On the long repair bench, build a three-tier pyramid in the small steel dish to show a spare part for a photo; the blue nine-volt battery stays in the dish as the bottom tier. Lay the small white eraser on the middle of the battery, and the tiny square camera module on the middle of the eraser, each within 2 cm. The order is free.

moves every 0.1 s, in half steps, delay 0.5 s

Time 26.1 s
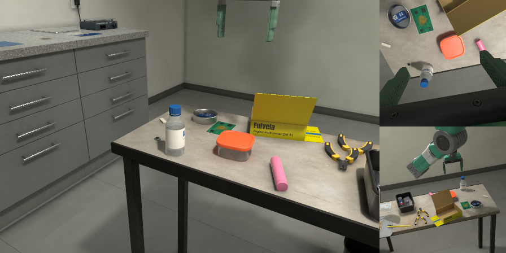C525 R534522428500600500587500450110e618469448

hold
B503500496
B510500485
B520500469
B530501454
B538502442
B544503433
B547506427
B547509425
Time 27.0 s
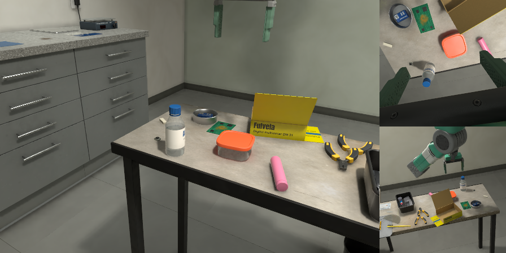C525 R530522428500600500585500448110e616469447

B544510427
B540511432
B533512441
B525511453
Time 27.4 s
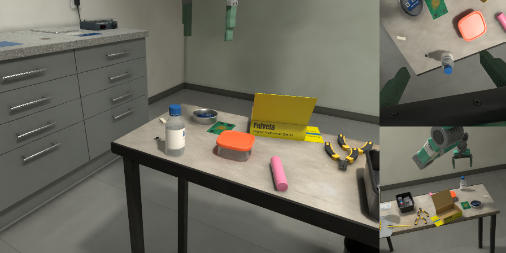C525 R508522430500600500575500434110e598469434

B517508467
B509504483
hold
hold
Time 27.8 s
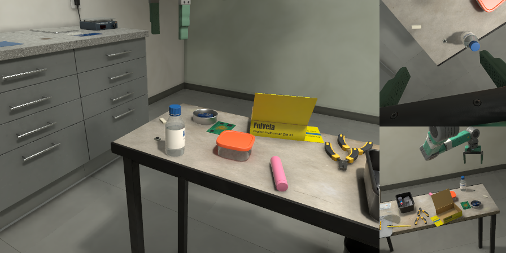C525 R486522434500600500559500419110e574469421

hold
hold
R500500500500498500460
R500506506500490500460
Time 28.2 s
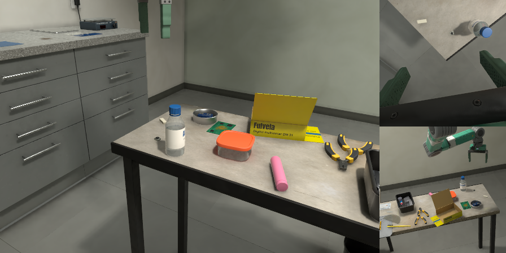C525 R479522437500600500552500415110e563469415

R502514512500480500460
R501526520500470500462
R503534526500462500500
R501546530500458500500
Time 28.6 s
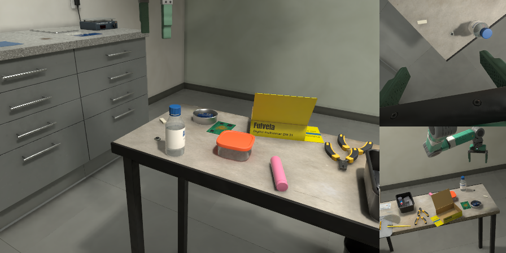C525 R480522437500600500553500415109e564469416

R503554532500458500500
R503562532500458500500e507532538
R503566532500458500500e507530538
R503568530500458500500e507530540
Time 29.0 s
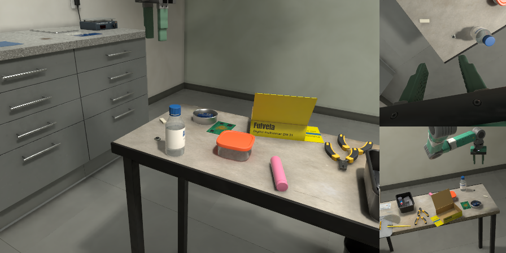C525 R480526440500600500565500424040e564472418

R503568528500458500500e507530542
R501568526500458502500e505528542
R501568522500458502500e505526540
R501570522500458500500
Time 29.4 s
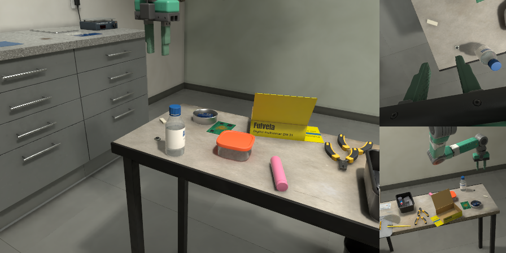C525 R481537446500600500584500446040e565478426

R503570520500458500500
R501572518498458500500
R502572516498460500500
R500572514500460502500
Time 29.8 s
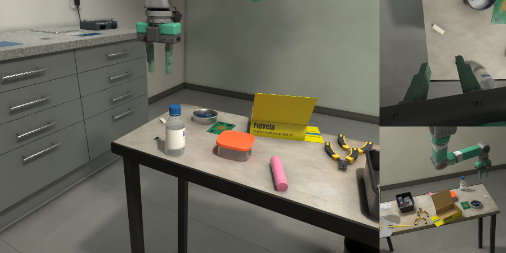C525 R481551452500600500596500473040e565484434

R502570512500458502500e487506526
R502566508500458500500
R500560506500460500500
R500548504500468502500
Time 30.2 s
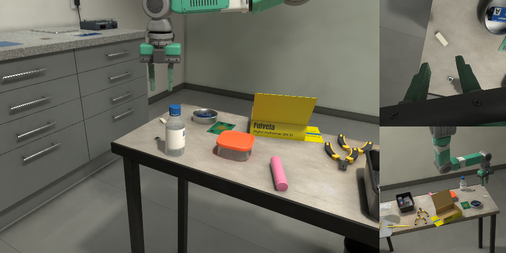C525 R481565455501600500600499501040e565488442

R502538504500476502500
R498532500
R498530500500496500500
R500522498
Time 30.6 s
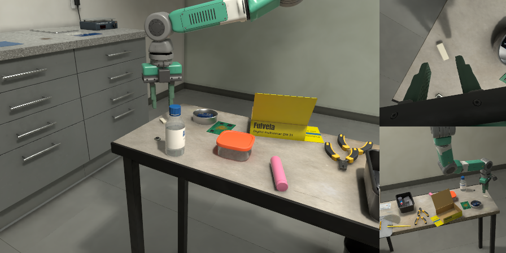C525 R481579458501600500595499530040e562489447

R500514500
hold
hold
R500500500
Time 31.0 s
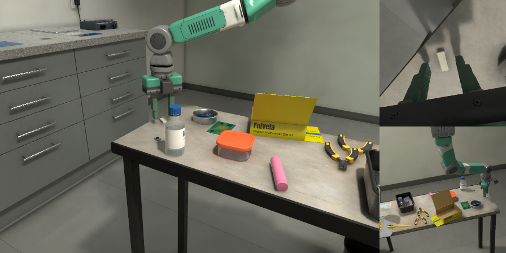C525 R482587458500600500590500543040e559489451

hold
hold
R500500500500500500460
hold
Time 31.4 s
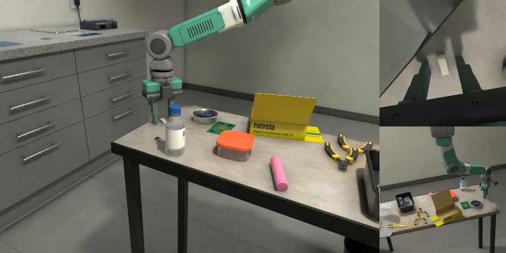C525 R481589458500600500590500543040e557489451

hold
hold
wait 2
R500494500
R502482500
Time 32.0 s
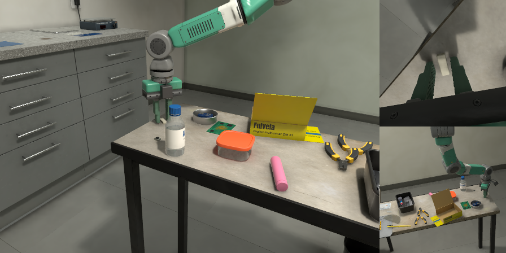C525 R481589458500600500590500543014e557489451

R504468500500494500500
R510456502500486500500
R518448503500478500500e546518501
R532442505500470498500
R548444507500464498500
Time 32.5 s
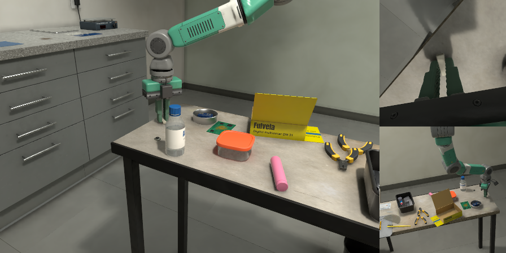C525 R481589458500600500590500543010e557489451

R564452512500462498500
R570466514498464500500
R564476512498466500500e548520693
R560486514498468500500e522498697
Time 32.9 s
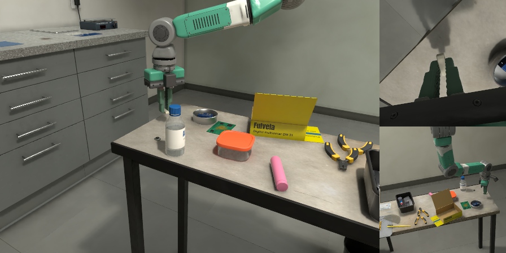C525 R484580458499600500585500552010e564491451

R568500512498468498500e515482661
R576510508498466496500
R568516510498462496500
R554520510498462498500
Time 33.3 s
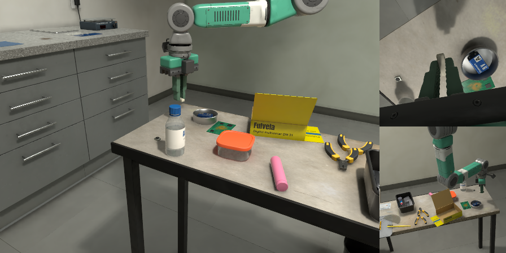C525 R494571460499600501572500569010e580498467

R536520507498470500500
R520516503500478500500
R508510500
hold
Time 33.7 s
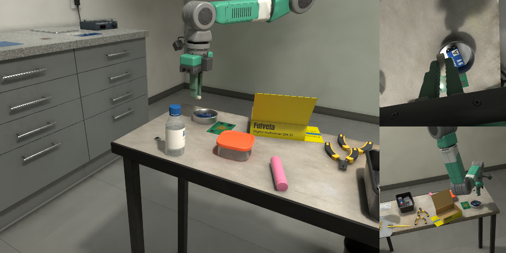C525 R508570462499600501552500586010e584496499

hold
hold
R500510502
R500522502
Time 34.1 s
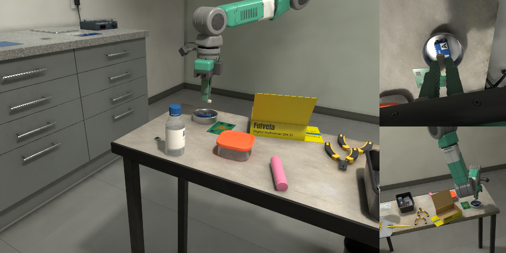C525 R515574463500600500534500594010e585493509

R500532502
R500536500
R500532500
R500526500
R500518500
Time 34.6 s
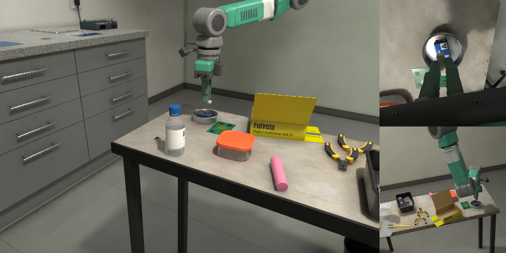C525 R515575463500600500534500594010e585493509

R500512500500500500519
hold
hold
hold
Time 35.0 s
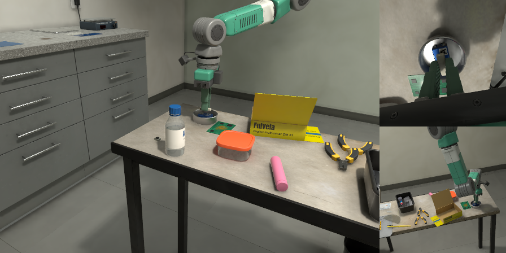C525 R515581464500600500534500594010e585494506

hold
hold
R498488498
R496474496500500500510
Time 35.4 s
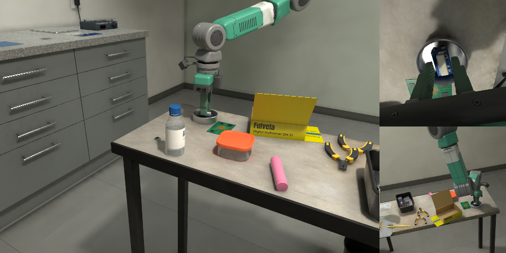C525 R515584464500600500534500594029e584495505

R488458488500504500500
R479450477500508500500
R461450459500512500500
R447454448500516500500
R444468442500516500500
R446482444500514500500
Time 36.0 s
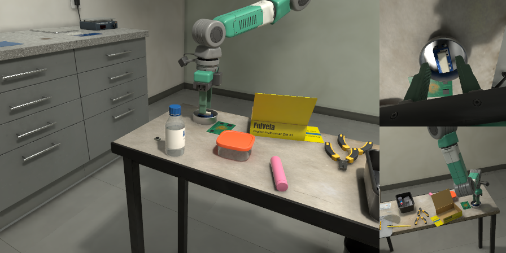C525 R514581463500600500534500594039e584494506

R452496445500514500500e499508318
R450506437500514500500e488486294
R440512432502516500500e455466317
R426520430502518502500e426452360
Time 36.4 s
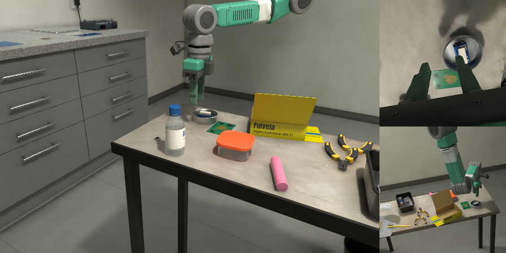C525 R506571455500600500542500591039e582497497

R424532432502518502500e411448403
R438546442502518502500
R449554455502516502500
R469554471502514502500
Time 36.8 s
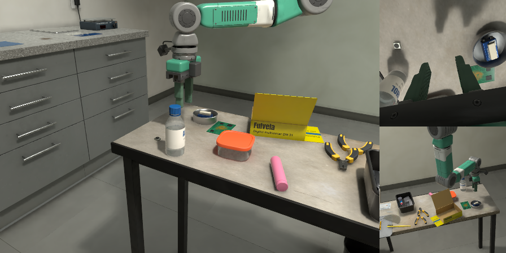C525 R498571445501600499550501587039e581498464

R484548486502510502500
R494540496
R498534500
R500524500
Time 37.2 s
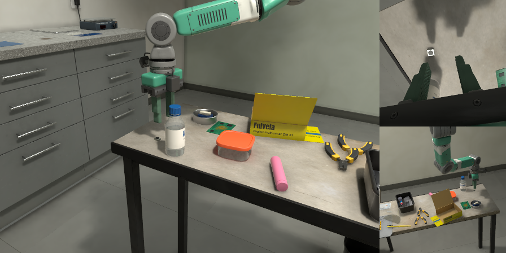C525 R483578431501600499561500579039e565488442

R500516500
R500508500
hold
hold
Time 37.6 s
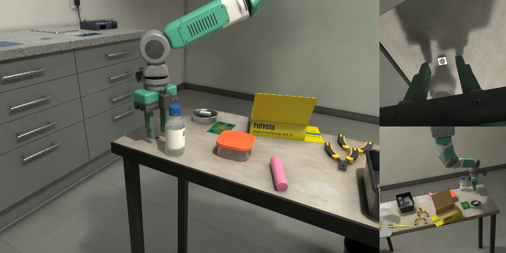C525 R480586428500600500565499576039e553483442

hold
hold
R500500500500500500460
hold
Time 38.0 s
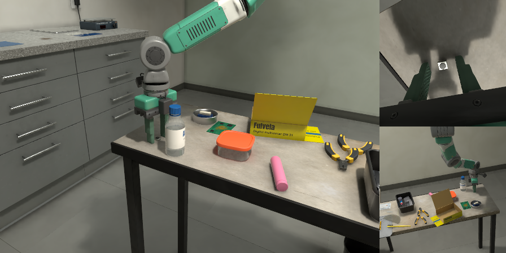C525 R480590428500600500565500576039e550482443

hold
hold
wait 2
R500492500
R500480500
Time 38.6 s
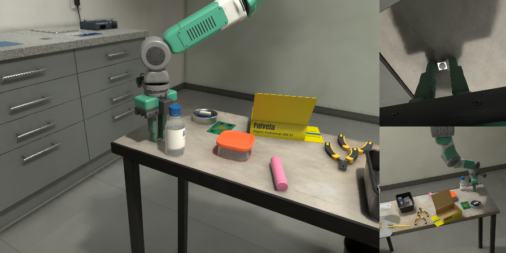C525 R480590428500600500565500576013e550482443

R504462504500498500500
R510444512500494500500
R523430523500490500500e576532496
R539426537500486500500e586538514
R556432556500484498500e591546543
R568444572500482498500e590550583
